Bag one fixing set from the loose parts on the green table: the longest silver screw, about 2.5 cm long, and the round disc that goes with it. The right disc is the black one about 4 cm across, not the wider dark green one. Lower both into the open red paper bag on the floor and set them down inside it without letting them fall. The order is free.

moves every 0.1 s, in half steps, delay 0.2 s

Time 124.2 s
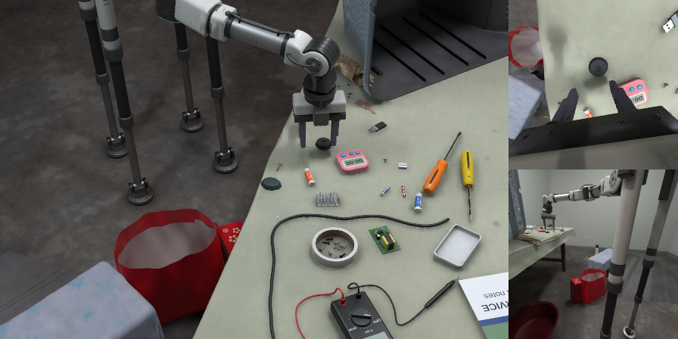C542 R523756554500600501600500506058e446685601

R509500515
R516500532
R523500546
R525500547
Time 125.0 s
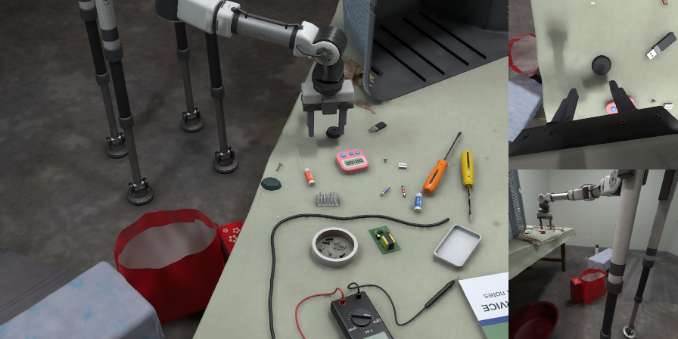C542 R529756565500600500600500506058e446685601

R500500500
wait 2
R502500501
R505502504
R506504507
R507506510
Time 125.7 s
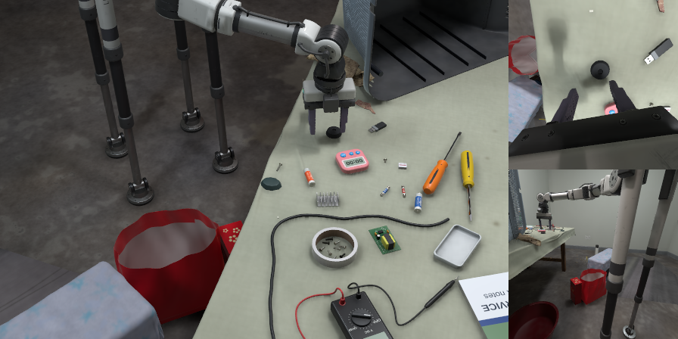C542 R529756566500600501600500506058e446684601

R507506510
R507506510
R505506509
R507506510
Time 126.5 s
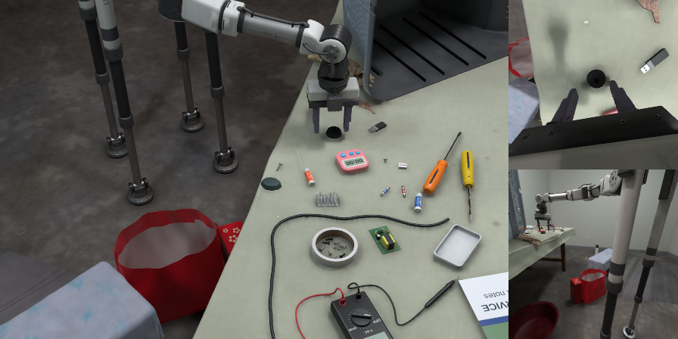C542 R532758570500600501600500506058e448685601

R507504508
R506504507
R506506507
R503510503
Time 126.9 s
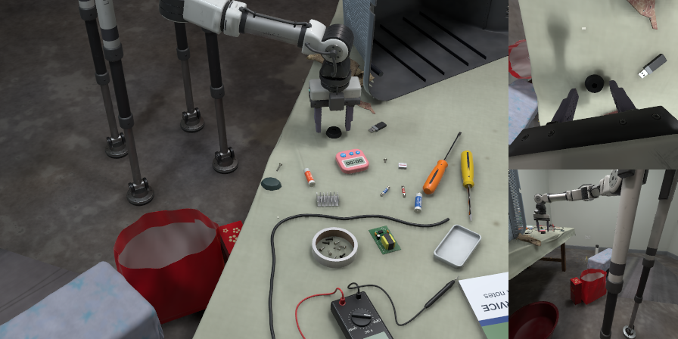C542 R533759572500600501600500506058e448685601

R502512501
R500512500
R500510500
R498510499
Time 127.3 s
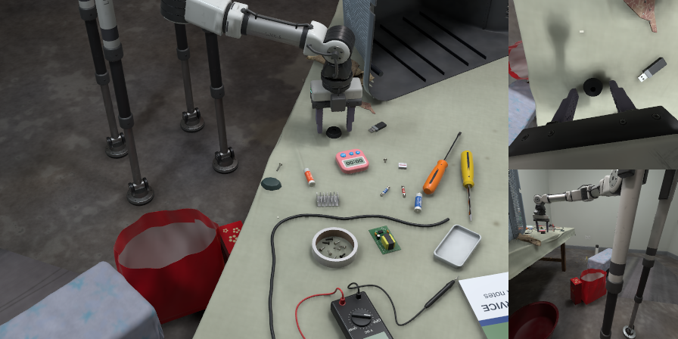C542 R534760572500600501600499506058e449686601

R498512499
R500512500
R500512500
R500500500
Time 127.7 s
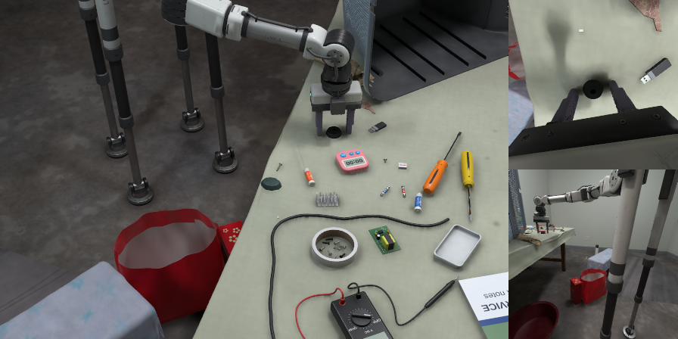C542 R534763572500600501600500506058e449688601

hold
hold
hold
hold
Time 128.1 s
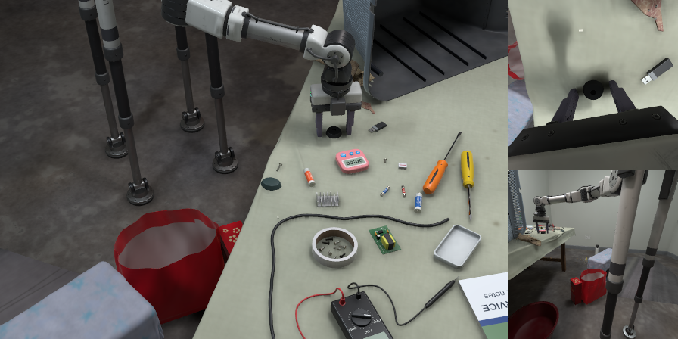C542 R534763572500600500600500506058e449688601

hold
R500500500500500500475
hold
hold
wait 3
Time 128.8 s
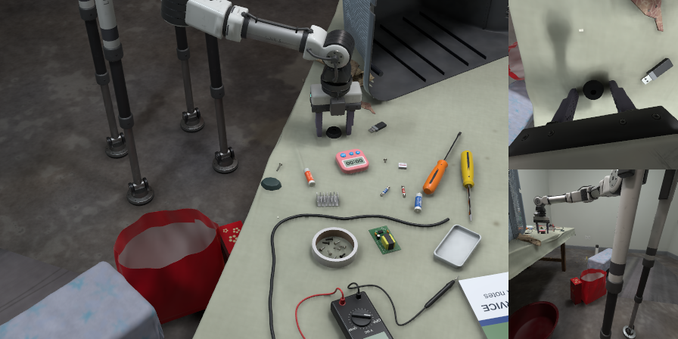C542 R534763572500600501600500506054e449688601

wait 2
R502496501
R500486500
R500472500
R500462500
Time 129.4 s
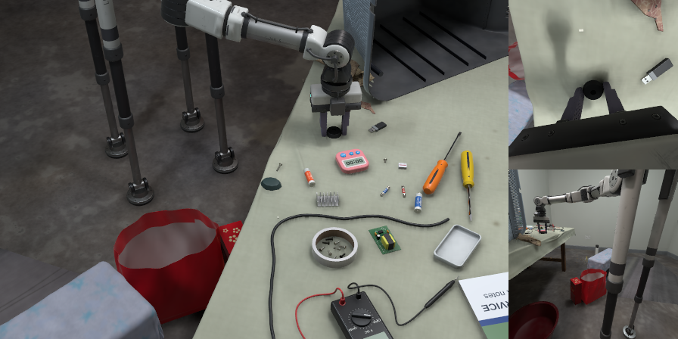C542 R534763572500600501600500506036e449688601

R500464500
R500478500
hold
hold
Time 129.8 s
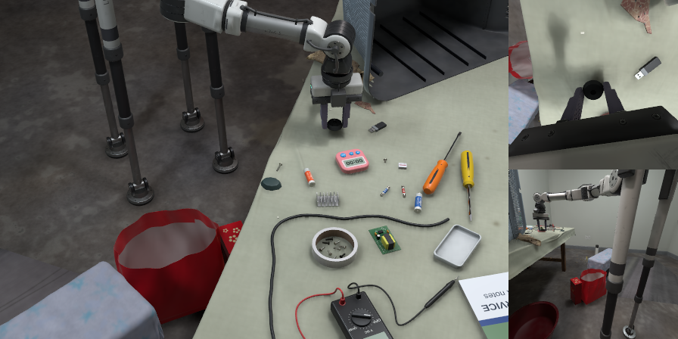C542 R534756572500600501600500506036e448685601

R473500501502492501500
R443498505502484501500e438488491
R409496507501476498500e402484488
R390494509500470500500e387486492
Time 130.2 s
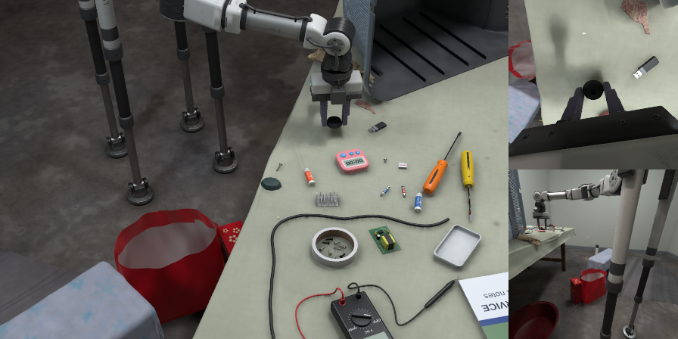C542 R532755573500600501600500508036e447685601

R379494511502468501500e379486500
R379494511502466501500e382486508
R378494512502466501500e383490515
R376496512502466501500e386490523
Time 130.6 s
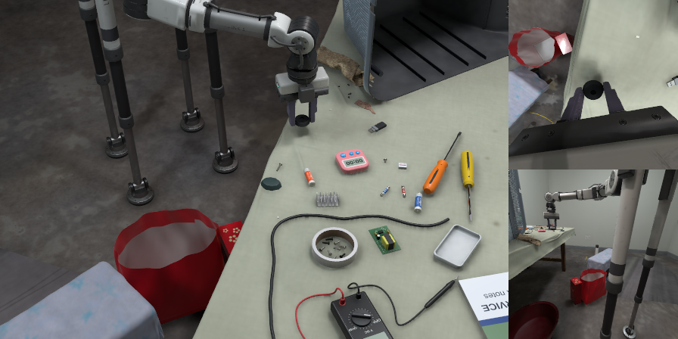C542 R512754574501600501596499527036e425681599

R376498512502466501500e387490530
R376502512503466499500e390492538
R379508511503468499500
R379516511504468502500
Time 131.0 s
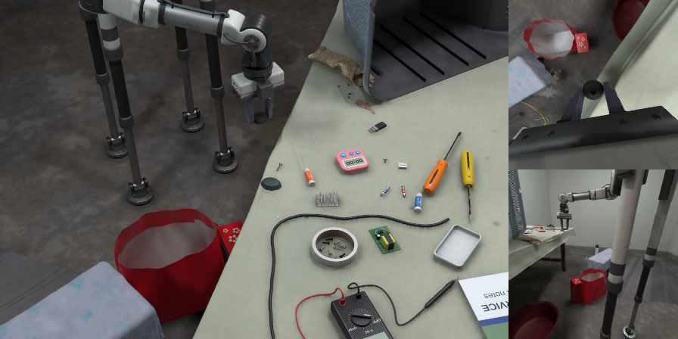C542 R487753576501600502587498549036e402679604

R383524510502466501500e409506551
R383534510502466501500e411510556
R388546510503468499500e422518555
R394558511503468499500e429526555
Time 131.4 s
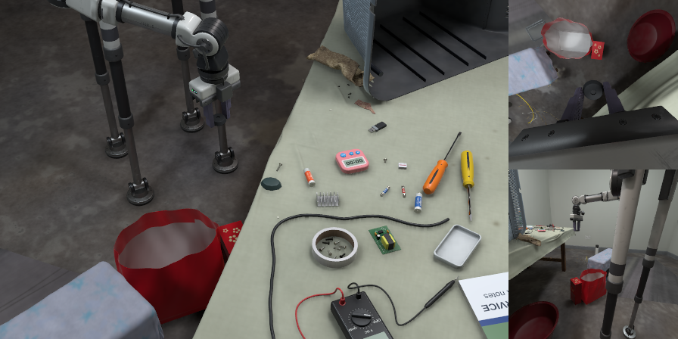C542 R463756578501600503574497568036e381680613

R401570510501466498500e438530553
R410580510501466498500
R420592507500466500500
R432598504500468500500e477544527
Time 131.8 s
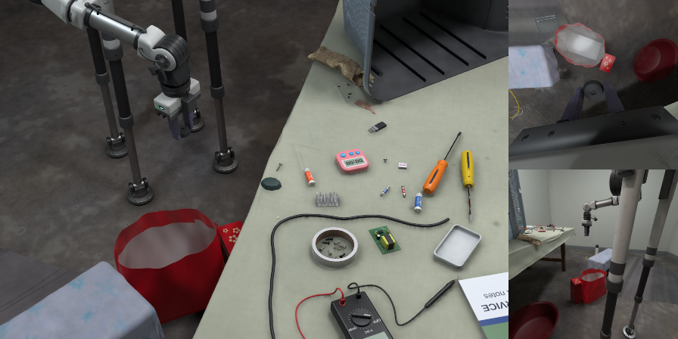C542 R442767581501600504556496583036e366684625

R443606505501468498500e488542517
R454612503501466498500
R463616503501466498500
R472616503501468498500
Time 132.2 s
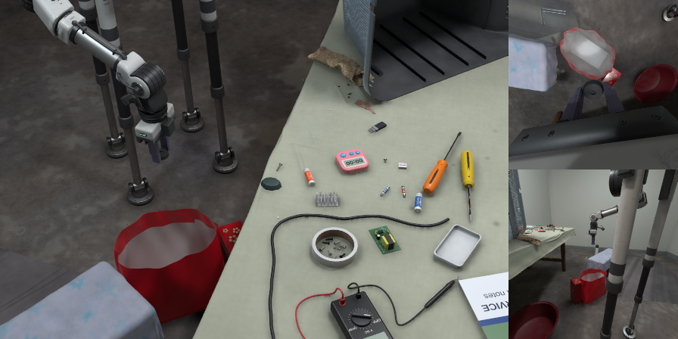C542 R427786582501600505535495593036e360693631

R481618502501468498500e518560495
R488620501500466500500e527560488
R494620499498466499500e532562488
R496620498499468497500e538570489
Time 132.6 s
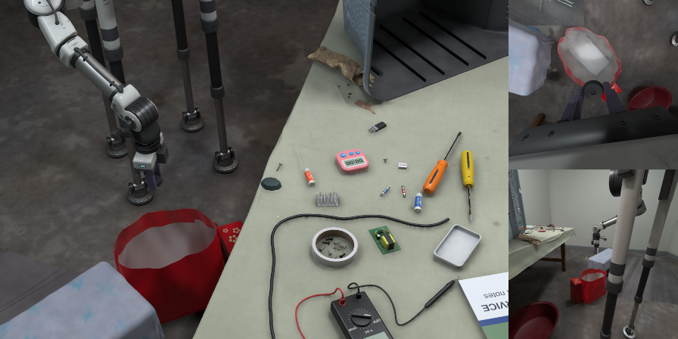C542 R421810583502600507513493599036e362706631

R498618499501468498500e542570490
R501618498501466498500e548572491
R501620498499466497500
R500620500499468497500e556590512
